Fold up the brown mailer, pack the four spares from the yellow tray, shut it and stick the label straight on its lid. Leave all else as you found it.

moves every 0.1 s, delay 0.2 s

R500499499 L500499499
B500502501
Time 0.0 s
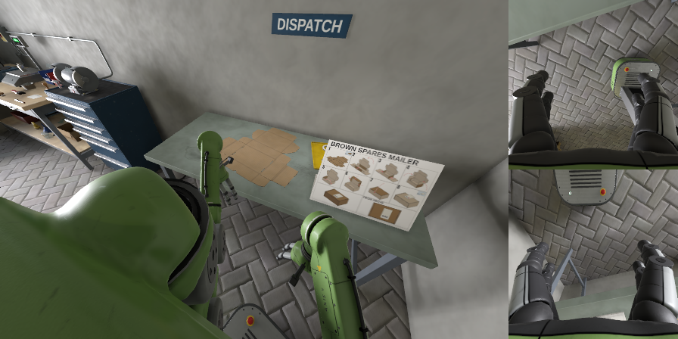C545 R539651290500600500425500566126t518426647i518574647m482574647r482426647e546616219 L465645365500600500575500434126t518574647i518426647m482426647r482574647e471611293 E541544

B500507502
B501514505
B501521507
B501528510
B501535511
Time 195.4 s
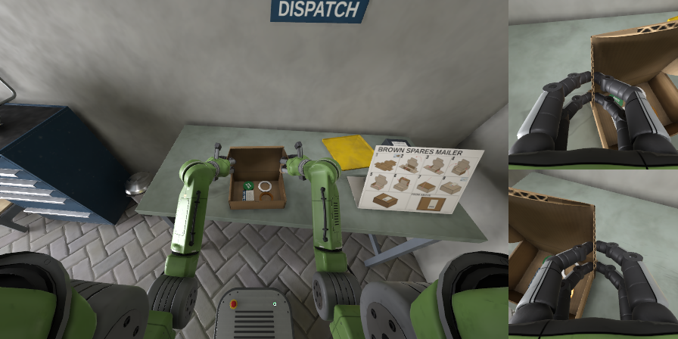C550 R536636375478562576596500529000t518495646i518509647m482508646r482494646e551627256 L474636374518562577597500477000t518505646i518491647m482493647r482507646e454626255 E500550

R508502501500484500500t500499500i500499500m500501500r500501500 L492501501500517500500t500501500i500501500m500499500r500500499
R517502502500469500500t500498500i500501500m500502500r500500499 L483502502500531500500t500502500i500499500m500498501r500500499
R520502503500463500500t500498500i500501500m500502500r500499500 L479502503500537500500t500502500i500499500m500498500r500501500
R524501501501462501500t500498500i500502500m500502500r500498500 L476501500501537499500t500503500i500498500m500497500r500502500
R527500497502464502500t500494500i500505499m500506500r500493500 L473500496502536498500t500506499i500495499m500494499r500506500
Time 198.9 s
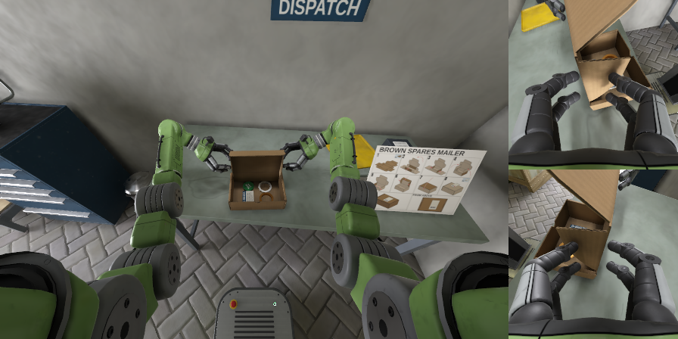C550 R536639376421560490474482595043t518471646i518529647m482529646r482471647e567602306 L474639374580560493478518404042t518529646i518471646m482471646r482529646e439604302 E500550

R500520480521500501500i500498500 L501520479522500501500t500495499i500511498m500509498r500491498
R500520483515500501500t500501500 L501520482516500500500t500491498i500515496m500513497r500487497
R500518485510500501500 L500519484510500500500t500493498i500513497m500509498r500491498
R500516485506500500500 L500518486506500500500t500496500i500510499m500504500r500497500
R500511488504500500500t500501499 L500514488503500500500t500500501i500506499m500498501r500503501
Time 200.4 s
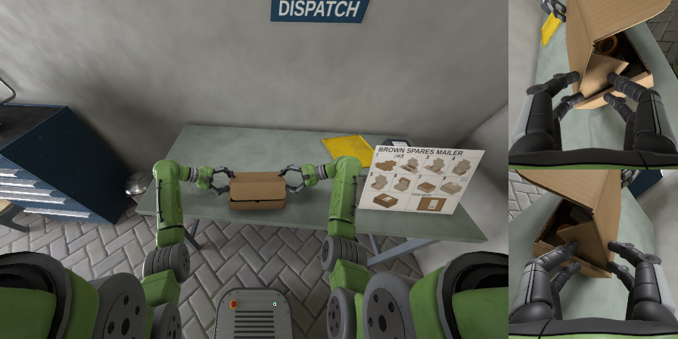C550 R536654362420558518473440576042t518471647i518529646m482529646r482471647e563629278 L474653360579557522478560423039t518527646i518473646m482477645r482525646e444629273 E500550

R503499499 L471490501t500514501i500487501m500482502r500515501
R503500499 L469473496497495504500t500522501i500478500m500475501r500524501
L481454488493489509500t500521500i500477500m500476500r500523500
L501443484488482515500
L519443484485478519500m500493499
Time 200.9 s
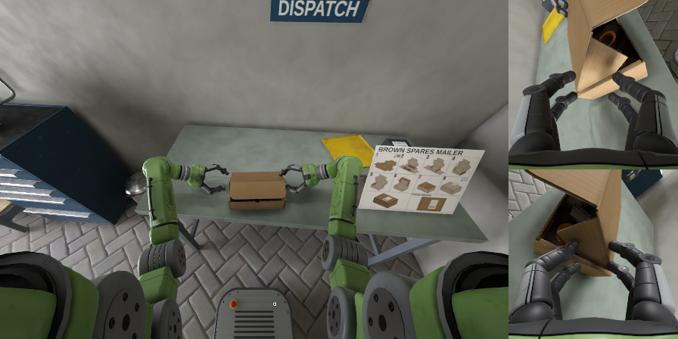C550 R537653362420558518474440576043t518471647i518530647m482529646r482471647e563629278 L466650360579558522478559422053t518536647i518466647m482467647r482533647e441626274 E500550

Ri500497500 L536463483485477519500
L549491481486478517500e527492489
L554511480487480517500e528499490
Ri500496499 L553517481488483519500e528498498
L549518490490489524500
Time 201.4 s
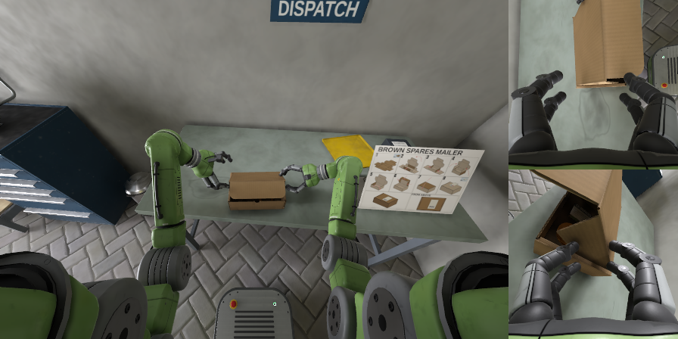C550 R537653362420558518474440576043t518472647i518531647m482529646r482471647e563629279 L476629352546584528497533406090t518553647i518447647m482447647r482552647e450616268 E500550

Rt501500500i500496499 L545518501491496530500t500499500i500501500m500501500r500499500
Ri500496499 L532516506491500524500
Ri500495499 L516516504490501511500
Re500501500 L504517502489500501500e505486514
R498498498t500499499i500497499m500501500r500499500e500502501 L500517501490500498500t500499500m500501500r500498500e502487513
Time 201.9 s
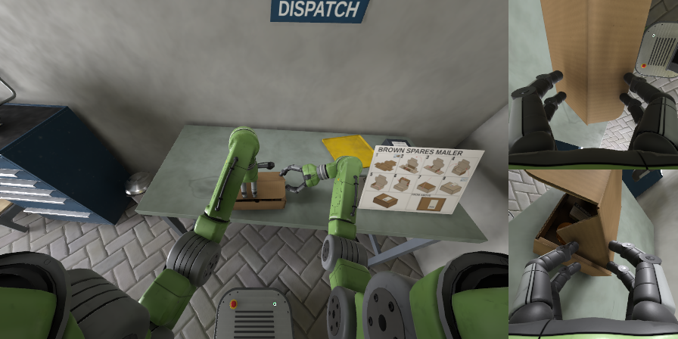C550 R537654362420558518474440576043t519471647i518530647m482529646r482471647e563629278 L498639349501599516503516401089t518552647i518447647m482448647r482553646e467610275 E500550

R508496499t499495499i500501499m500504500r500496500e504499504 L499513501496500499500i500502500m500502500r500497500
R523494499i500503500e511495507 L500509501504500500500t500494500i500510500m500510500r500490500
R537486500t499496500i500505500e517488511 L500505502509500500500
R544477500t500499501i500504501e521482513 L500505503509500500500t500493500r500491500
R533479500t500501501e516484511 L500503503508501500500
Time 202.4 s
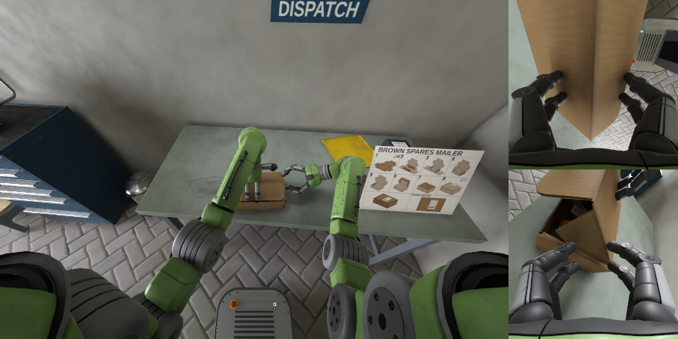C550 R540654362420558518473440576044t519468646i518528646m482531646r482469647e565629279 L500646350500600504503504400087t518552646i518448647m482449646r482551646e469608279 E500550

R515490500e508491505 L500503503507501499500i500503500
L499502503506500499500
L498501503505500500500
L498501503504500500500t500492500i500508500m500507500r500490500
L499502502504500500500m500507500r500490500
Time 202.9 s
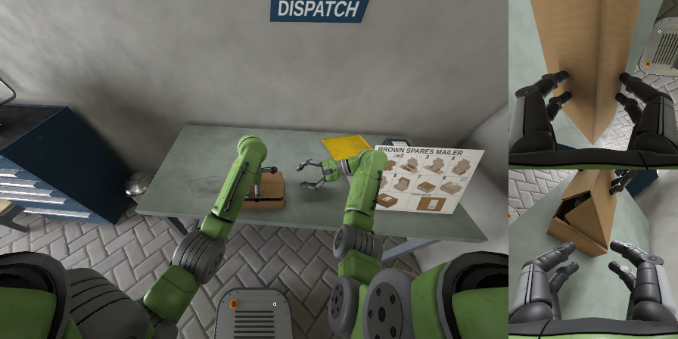C550 R554646363420557518474440576050t518467647i518533647m482533646r482467647e571622283 L500648352500598518502518402074t518546646i518456647m482457646r482545646e468614275 E500550

L499502500504500500500t500492500i500508500m500508500r500490500
L499503498503500500500i500507499
L499503498502500500500
L499503498m500507499
hold
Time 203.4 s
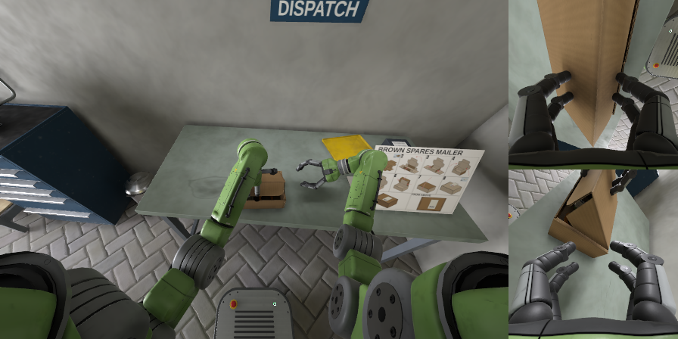C550 R554646363420558518474440576049t518467647i518533647m482533646r482467647e571622283 L500648353499597525502525403064t518540647i518460647m482460647r482540647e468617273 E500550

hold
hold
Lm500505500
hold
R498499498
hold
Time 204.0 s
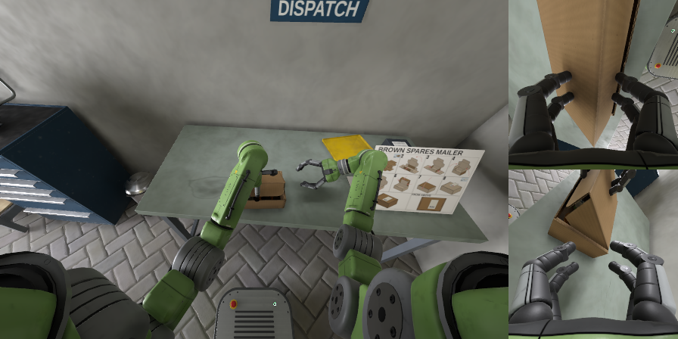C550 R554646362420558518474440576049t518467647i518533647m482533646r482467647e571622283 L500649353499596527502527404062t518539647i518461646m482461646r482539647e467617272 E500550

Lm500506500
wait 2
R497476497513497485500 L500503499502501499500
R495453494526494470500 L500506499504501500500
R493441492533492462500 L499508496504501500500m500504500r500495499
R493443492533492462500 L498511494504500500500
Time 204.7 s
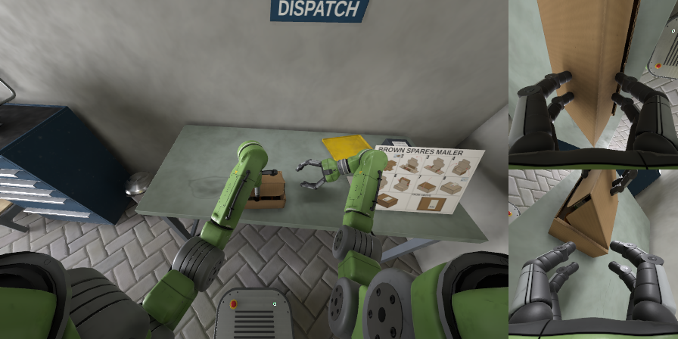C550 R554643362424562520469438572049t518467647i518533647m482533646r482467647e569623281 L500649353499596528502528404062t518539647i518461646m482462646r482539647e467618272 E500550

R494445493532492461500 L499512494504500500500
R494446493532492462500 L500511494504500500500t500499500i500503500m500503500r500497500
R494446493532491462500 L499508493499500499500i500501500m500501500r500499500
R494447493532492462500 L499505491493500499500t500501500i500499500m500499500r500501500
R495447493532492462500 L499503489491500500500t500502500r500502500
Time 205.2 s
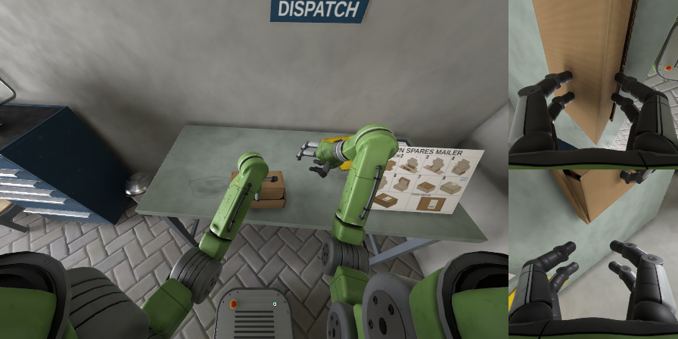C550 R553618360466578552423445531049t518467647i518533647m482533646r482467647e559625276 L500653352499594535502535406061t518539647i518462646m482462646r482538646e466623267 E500550

R496451493530493465500 L500504488491500500500t500501500m500501500r500501500
R498467494520496477500 L500506488492500500500t500502500i500501500m500501500r500502500
Re496507507 L500508488492500500500t500503500i500499500m500499500r500504500e500496502
L500510488493500500500t500509500i500493500m500492500r500509500
R500500499 L500511490494500499500t500512500i500487500m500486500r500513500
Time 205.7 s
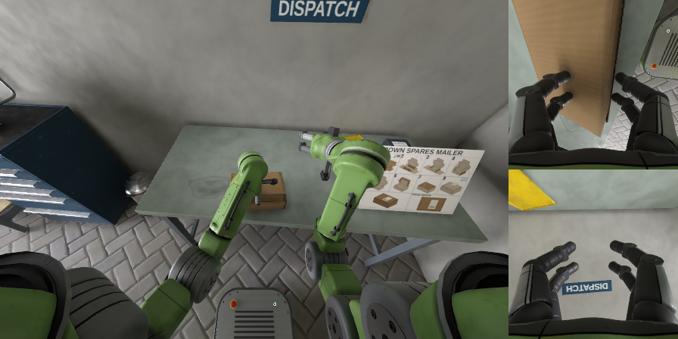C550 R552590358500548588400499501049t518467647i518533647m482533646r482467647e551632277 L500656347499597524502524403066t518540647i518458646m482458646r482539646e466620268 E500550

L500510494495500499500i500487500m500487500
L500509496496500500500i500489500m500489500
L499508498
L499509499
L499507499i500499500m500499500
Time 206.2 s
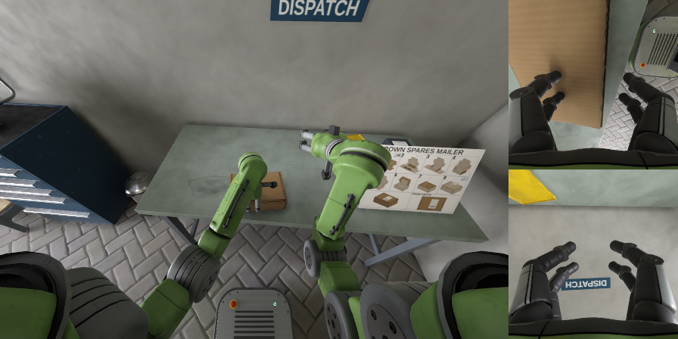C550 R552588358501547588400500501049t518467647i518533647m482533646r482467647e551632279 L500659343500599516502516401091t518552647i518445646m482445646r482551647e466619268 E500550

L499505499i500502500m500501500
Li500505500m500502500
Li500506500m500503500
Li500506501m500504500
Li500507501m500505500
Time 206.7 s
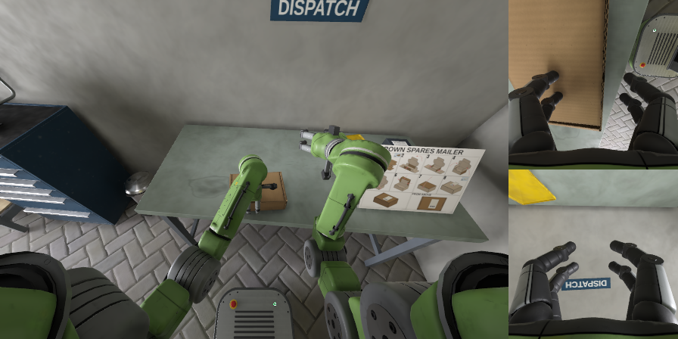C550 R552589358501547588400500501049t518467647i518533647m482533646r482467647e551632279 L500662343499599515502515401095t518553647i518442646m482442646r482553647e465620268 E500550

L499500498499501500500t500499500m500505501r500497500
L499483498500502501500t500494500i500511501m500509501r500491500
L497463499502506504500t500490500i500514501m500514501r500488500
L489448503509517512500i500512500m500512500r500488500
L481444504515529520500t500494500i500512500m500512500r500488500
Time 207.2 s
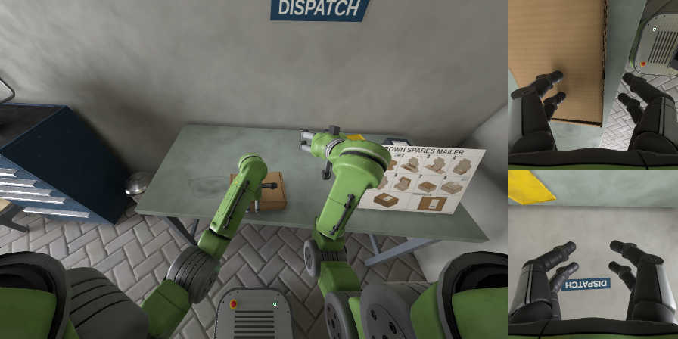C550 R552589358501547588400500501049t518467647i518533647m482533646r482467647e551632278 L500657343499599516500516401083t518549647i518450647m482449647r482548646e466619267 E500550

L474442506518535525500t500496500i500512500m500512500r500488500
L469442508519536526500t500496500i500512500m500512500r500488500
L465442510520536526500t500493500i500512500m500512500r500488500
L461442511520536526500t500488500i500512500m500512500r500488500
L456441513521536526500t500488500i500512500m500512500r500494500
